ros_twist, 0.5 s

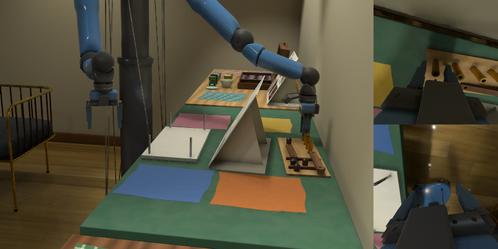R 527 -142 917, 0 0 -100, 0 -100 0, 94. L 447 652 846, 0 0 -100, 96 -27 0, 44. Base. Camera 2113 -104 1338, -95 16 -26, 16 99 2

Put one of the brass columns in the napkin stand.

right_twist: {linear: {x: 0.000, y: 0.000, z: 0.000}, angular: {x: 0.00, y: 0.00, z: 0.00}}
right_gripper: {position: 0.094}
left_twist: {linear: {x: 0.000, y: 0.000, z: -0.002}, angular: {x: 0.00, y: 0.00, z: 0.00}}
left_gripper: {position: 0.004}
cmd_vel: {linear: {x: 0.000, y: 0.000}, angular: {z: 0.000}}
